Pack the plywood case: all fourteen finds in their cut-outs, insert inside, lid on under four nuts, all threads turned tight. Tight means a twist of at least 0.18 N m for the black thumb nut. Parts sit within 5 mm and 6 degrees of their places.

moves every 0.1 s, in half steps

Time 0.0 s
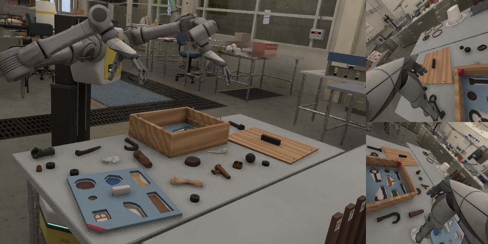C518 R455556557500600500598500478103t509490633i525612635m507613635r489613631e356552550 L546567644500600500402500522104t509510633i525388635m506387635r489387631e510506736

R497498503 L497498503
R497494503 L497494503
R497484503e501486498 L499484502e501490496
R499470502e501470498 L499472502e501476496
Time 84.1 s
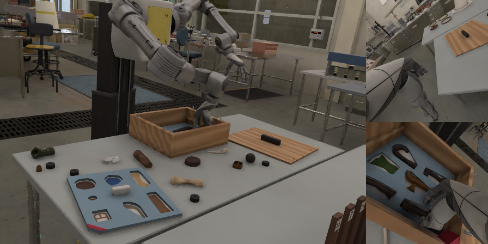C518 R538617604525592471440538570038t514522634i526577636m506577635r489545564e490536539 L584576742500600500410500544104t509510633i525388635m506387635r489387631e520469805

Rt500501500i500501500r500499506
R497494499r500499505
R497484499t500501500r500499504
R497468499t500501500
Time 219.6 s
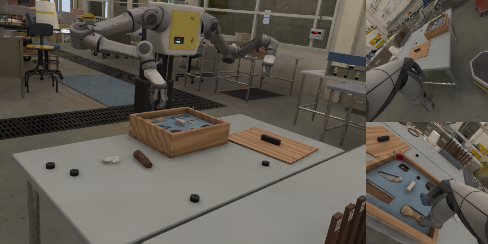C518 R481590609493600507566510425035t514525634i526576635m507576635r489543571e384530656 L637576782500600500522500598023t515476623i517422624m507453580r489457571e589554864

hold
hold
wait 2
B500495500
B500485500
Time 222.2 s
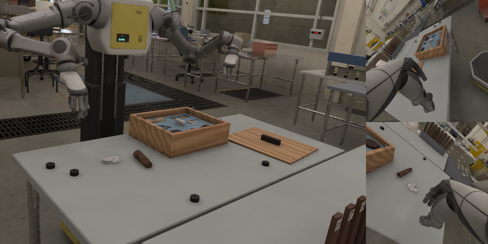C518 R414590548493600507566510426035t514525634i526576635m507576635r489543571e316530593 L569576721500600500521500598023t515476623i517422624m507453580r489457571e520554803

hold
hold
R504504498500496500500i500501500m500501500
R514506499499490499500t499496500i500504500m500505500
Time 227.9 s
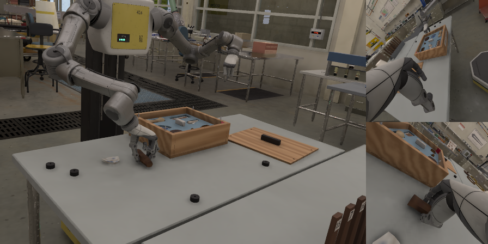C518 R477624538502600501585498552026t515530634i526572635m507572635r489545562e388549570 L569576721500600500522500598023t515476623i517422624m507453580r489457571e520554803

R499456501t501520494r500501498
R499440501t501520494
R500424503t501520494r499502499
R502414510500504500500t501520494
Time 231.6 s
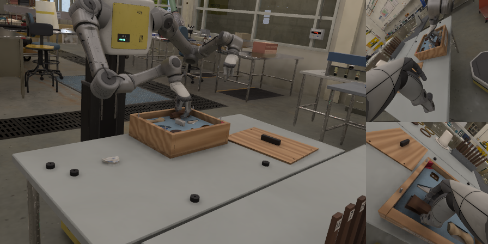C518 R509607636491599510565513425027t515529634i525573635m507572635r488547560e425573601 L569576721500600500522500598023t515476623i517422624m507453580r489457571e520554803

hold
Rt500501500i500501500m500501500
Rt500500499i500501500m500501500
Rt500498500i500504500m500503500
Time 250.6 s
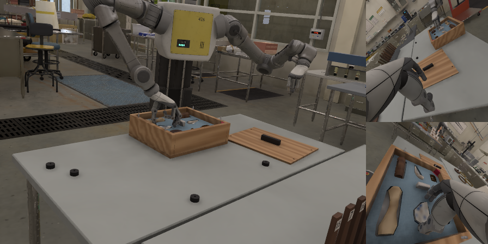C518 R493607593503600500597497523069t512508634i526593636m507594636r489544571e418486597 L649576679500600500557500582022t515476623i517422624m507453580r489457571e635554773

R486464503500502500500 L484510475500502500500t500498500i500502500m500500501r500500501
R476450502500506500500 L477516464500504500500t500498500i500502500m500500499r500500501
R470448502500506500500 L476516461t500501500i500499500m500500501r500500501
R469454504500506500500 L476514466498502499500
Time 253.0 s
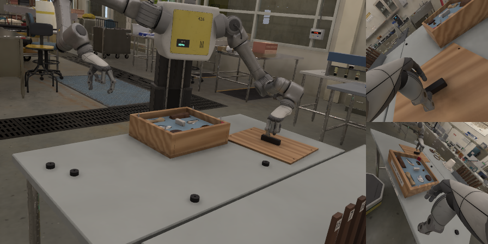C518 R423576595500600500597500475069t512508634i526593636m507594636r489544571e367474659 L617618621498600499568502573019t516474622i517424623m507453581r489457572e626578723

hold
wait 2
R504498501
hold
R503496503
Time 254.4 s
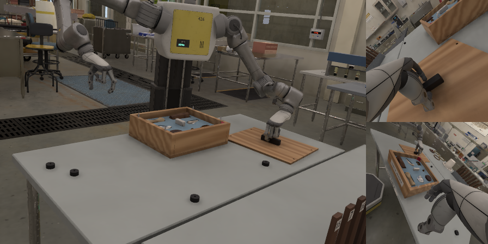C518 R423576595500600500597500475069t512508634i526593636m507594636r489544571e367474659 L617625621498600498568503573019t516474622i517424623m507453581r489457572e625579724

L499510502
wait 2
Lt500499500i500501500
Lt500496500i500504500
hold
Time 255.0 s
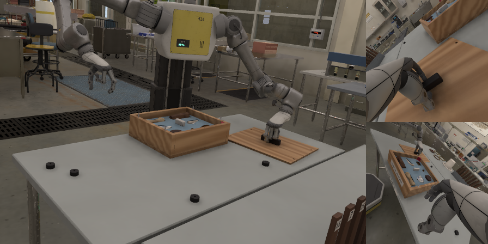C518 R423576595500600500597500475069t512508634i526593636m507594636r489544571e367474659 L617626621498600498568503573017t516473622i517426623m507453581r489457572e624579724

L501498503t501496500i501504500
Lt501496500i501504500
Lt501496500i501504500
Lt501496500i500504500
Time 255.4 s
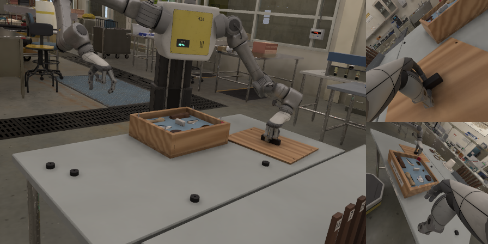C518 R423576595500600500597500475069t512508634i526593636m507594636r489544571e367474659 L617625621499600498568503573010t517468622i519431623m507453581r489457572e624579724

Lt501496500i500504500
Lt500499500i500504500
Lt500501500i500502500
Lt501490497i502510496m500500498r500500498
Lt502479492i504519489m500500496r500500497
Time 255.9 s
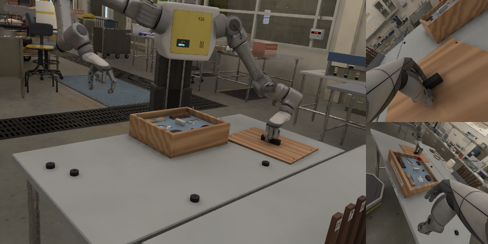C518 R423576595500600500597500475069t512508634i526593636m507594636r489544571e367474659 L617625621499600498568503573007t517467622i518433624m507453581r489457572e624579724

Lt503471487i505526483r500500497
R501498503 Lt503472488m500500497r500500497
Lt503472488i502526484m500500497r500500497
Lt503472487m500500497r500500497
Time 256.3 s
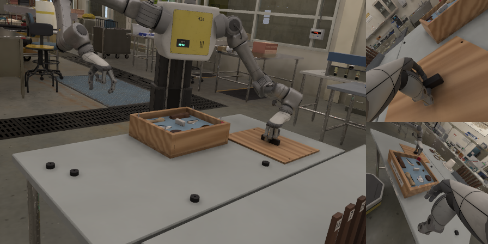C518 R423576595500600500597500475069t512508634i526593636m507594636r489544571e367474659 L617626621499600498569502573004t517464622i520435623m507453576r489456567e624579724

Lt503472487m500500497r500500497
L501496503t503471487m500500497r500499497
L501488503t503471487m500500497r500499497
L501476503t504471487m500500497r500499497
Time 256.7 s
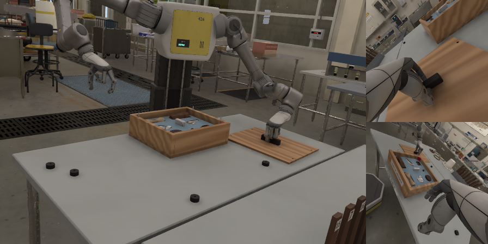C518 R423576595500600500597500475069t512508634i526593636m507594636r489544571e367474659 L617625621499600498569502573004t517464622i519435623m507453572r489456564e625579724

L501462503t504471486m500500497
L499450502t504471486m500499498r500499498
L499430502t504471486m500499498
L499414502t504471486m500499499r500498499e521482489
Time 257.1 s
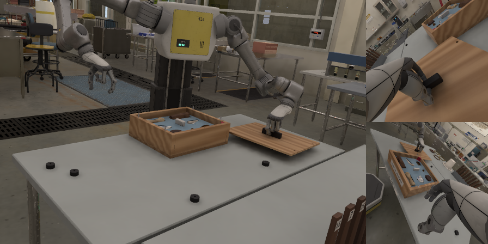C518 R423576595500600500597500475069t512508634i526593636m507594636r489544571e367474659 L617615621499600498568503573004t517464622i519435623m507452569r489455561e628577724

L494402500500504500500t504471486m500499499e524480481
L481400499500510500500t504471486
L463412497500518500500t504471486
L444428495499524502500t504471486
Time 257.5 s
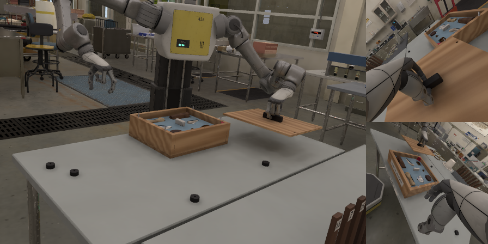C518 R423576595500600500597500475069t512508634i526593636m507594636r489544571e367474659 L613596620499600497573502568005t517464622i519435623m507451568r489453560e633572719

L429450491501532503500t504471486
L419468489502538501500t504471486
L412484489500540500500t504471486
L410492490499540502500t504471486e478504439
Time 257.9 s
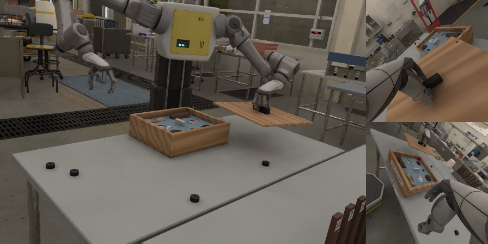C518 R423576595500600500597500475069t512508634i526593636m507594636r489544571e367474659 L597589618499600498588502548005t517464622i519435623m507451568r489453560e633569708

L410496490499540502500t504471486
L412496491500538500500t504471486
L412496491500538500500t504471486
L414496492499538502500t504471486
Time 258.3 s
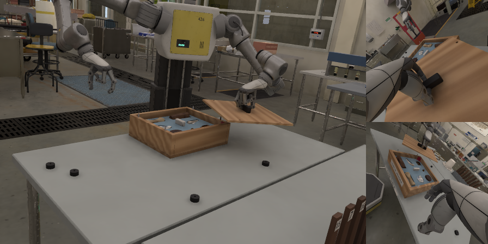C518 R423576595500600500597500475069t512508634i526593636m507594636r489544571e367474660 L578589616498600499598502521005t517464622i519435623m507451568r489453560e628570695

L414496490499540502500t504471486
L414496490500540500500t504471486e455496430
L412496491500538500500t504471486
L412496491499538502500t504471486
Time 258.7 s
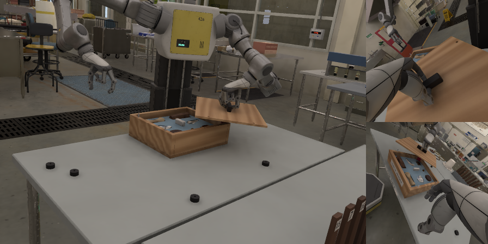C518 R423576595500600500597500475069t512508634i526593636m507594636r489544571e367474659 L559589613498600500600502492005t517464622i519435623m507451568r489453560e619569681

L412496491499538502500t504471486
L414496492500538500500t504471486
L414496492500540500500t503471486e452472427
L414496492499540502500t503471486e457460427
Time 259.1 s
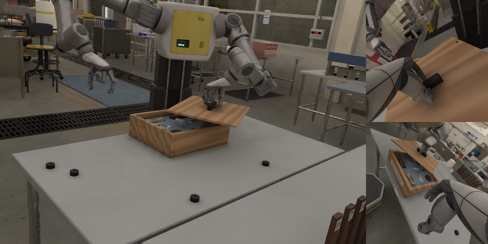C518 R423576595500600500597500475069t512508634i526593636m507594636r489544571e367474660 L540589611498600501593502464005t517464622i519435623m507451568r489453560e609565667

L414496490499538502500t503471485
L414494492499538502500t503471485
L413496494500538500500t503471485e435454434
L419500494500536500500t503471486e446436431
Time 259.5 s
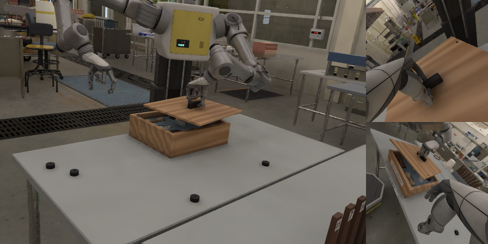C518 R423576595500600500597500475069t512508634i526593636m507594636r489544571e367474660 L521589608498600502579503439005t517464622i519435623m507451568r489453560e596557653

L433510492499530502500t503471486e457436442
L449520494499522502500t503471486e463448455
L469522497497514501500t503471485e474468473
L487518502497506501500t503471485
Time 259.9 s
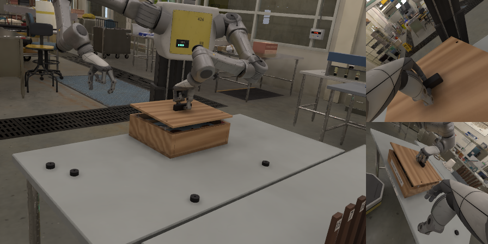C518 R423576595500600500597500475069t512508634i526593636m507594636r489544571e367474660 L510593607498600502567503426005t517464622i519435623m507451568r489453560e589546643

L497508503t503471485
Lt503471486
Lt503471486
Lt503471486
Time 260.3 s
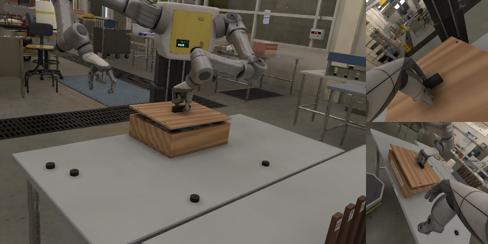C518 R423576595500600500597500475069t512508634i526593636m507594636r489544571e367474660 L509595607498600502567503426005t517464622i519435623m507451568r489453560e588546643

Lt503471485
L503496503498500499500t503471485
L503496503497498497500t503471486
L503498503497498497500t503471486
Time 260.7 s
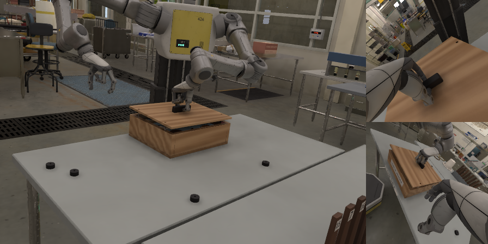C518 R423576595500600500597500475069t512508634i526593636m507594636r489544571e367474660 L509595607499600500568501426005t517464622i519435623m507451568r489453560e588546643

L503500503497498497500t503471486
Lt503471486
Lt503471486
Lt503471486i505525485
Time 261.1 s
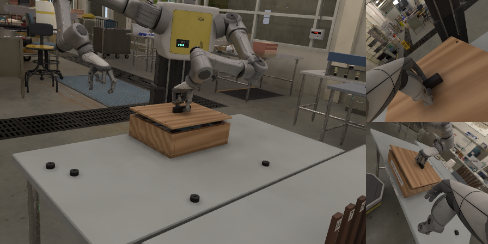C518 R423576595500600500597500475069t512508634i526593636m507594636r489544571e367474660 L510595607500600500568499427005t517464622i519435623m507451568r489453560e589546643

Lt503471486
L501498503t503471485
L501504503t503471485
L499510504498502499500t503471485
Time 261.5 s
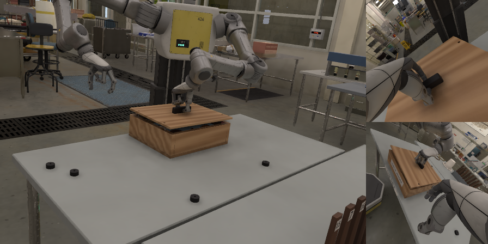C518 R423576595500600500597500475069t512508634i526593636m507594636r489544571e367474660 L510596607500600499568499427005t517464622i520435623m507451568r489453560e588547644

L499512504t503471486
L501512503t503471486
L503514503t503471486
Lt503472486
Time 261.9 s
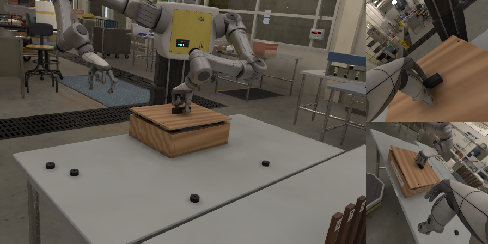C518 R423576596500600500597500475069t512508634i526593636m507594636r489544571e367474659 L509597607500600499567499426005t517464621i520435623m507451568r489453560e588547644

Lt503471486
Lt503471486
L504512501t503472488i505526484
L504506501t503472488
L503498503t503472487
L503488503t503471487
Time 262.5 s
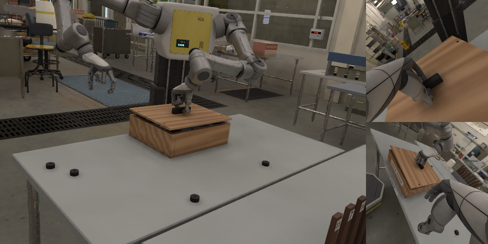C518 R423576595500600500597500475069t512508634i526593636m507594636r489544571e367474659 L509596607501600499567499426005t517464622i519435623m507451568r489453560e588547643

L503478503t503471487
L503472503t503471487
L501476504t503471486
L501484504t503471486
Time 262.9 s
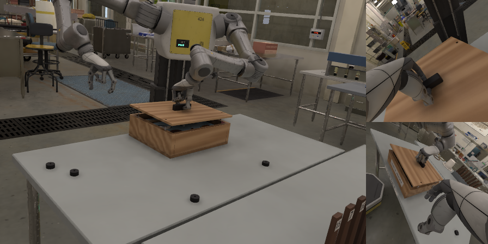C518 R423576595500600500597500475069t512508634i526593636m507594636r489544571e367474660 L510593607501600499567499426005t517464622i519435623m507451568r489453560e589545643

Lt503471486
Lt503471486
Lt503471486
Lt503471486
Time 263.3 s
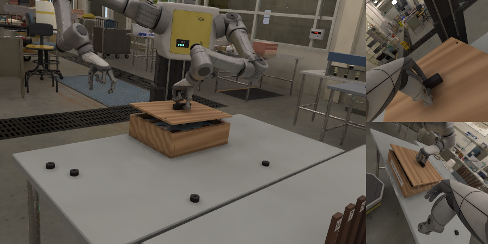C518 R423576595500600500597500475069t512508634i526593636m507594636r489544571e367474660 L510592607501600499567499426005t517464622i519435623m507451568r489453560e589545643

L501498503503498499500t503471486
L501500503503498497500t503471486
L499504502t503471486
L499508502t503471486
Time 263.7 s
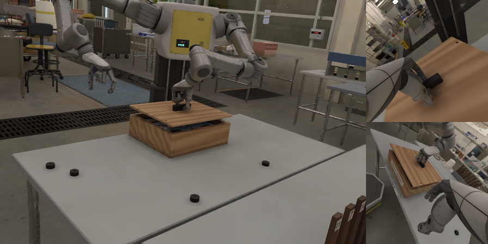C518 R423576595500600500597500475069t512508634i526593636m507594636r489544571e367474660 L510593607502600501568499427005t517464622i519435623m507451568r489453560e588545642

L501510503t503471486
L503508503t503471486
L503504503t503471486
Lt503471486
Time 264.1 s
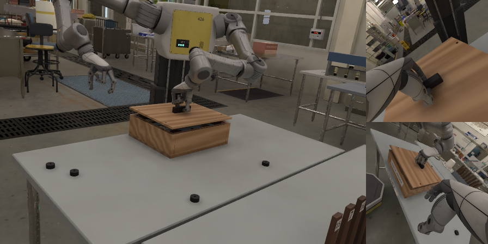C518 R423576595500600500597500475069t512508634i526593636m507594636r489544571e367474660 L510595607502600501568499427005t517464622i519435623m507451568r489453560e588546643

Lt503471486
Lt503471486
Lt503471486
L501500503499500497500t502471486
L499504502t502471486
L499506504t502471486
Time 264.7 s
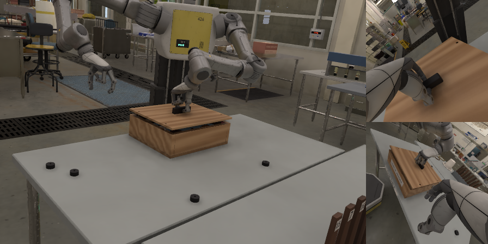C518 R423576595500600500597500475069t512508634i526593636m507594636r489544571e367474660 L510596606503600500568498427005t517464622i519435623m507451568r489453560e587546643

L501508504t502471486
L501508503t502471486
L501508503t502471486
Lt502471486
